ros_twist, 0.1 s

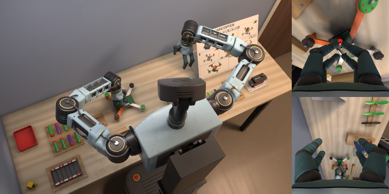R 422 -282 269, 0 0 -100, -100 1 0, 85, tips 19 -51 131, 19 50 131, -19 51 131, -19 -50 131. L 427 78 69, -9 -13 -99, 83 -55 -1, 4, tips 18 9 131, 19 -10 131, -19 -10 131, -19 10 131. Base. Camera -276 320 1477, 42 -24 -88, -44 -90 3

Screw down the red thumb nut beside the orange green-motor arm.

right_twist: {linear: {x: 0.000, y: 0.000, z: 0.000}, angular: {x: 0.00, y: 0.00, z: 0.00}}
right_gripper: {position: 0.085}
right_thumb: {thumb_x: 0.000, thumb_y: 0.000, thumb_z: 0.000}
right_index: {index_x: 0.000, index_y: 0.000, index_z: 0.000}
right_middle: {middle_x: 0.000, middle_y: 0.000, middle_z: 0.000}
right_ring: {ring_x: 0.000, ring_y: 0.000, ring_z: 0.000}
left_twist: {linear: {x: -0.016, y: 0.029, z: 0.001}, angular: {x: 0.07, y: 0.02, z: -2.06}}
left_gripper: {position: 0.008}
left_thumb: {thumb_x: 0.000, thumb_y: 0.000, thumb_z: 0.000}
left_index: {index_x: 0.000, index_y: 0.000, index_z: 0.000}
left_middle: {middle_x: 0.000, middle_y: 0.000, middle_z: 0.000}
left_ring: {ring_x: 0.000, ring_y: 0.000, ring_z: 0.000}
cmd_vel: {linear: {x: 0.000, y: 0.000}, angular: {z: 0.00}}
